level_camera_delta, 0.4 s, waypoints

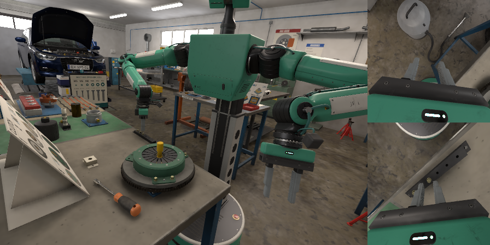R -199 388 969, 0 100 0, 22 0 -98, 22. L 264 292 366, -8 94 -33, -97 1 26, 46. Base. Camera 445, 3 33 94, 100 -9 0

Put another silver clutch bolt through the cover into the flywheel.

R501526500500497500500 L500500500 B500500500
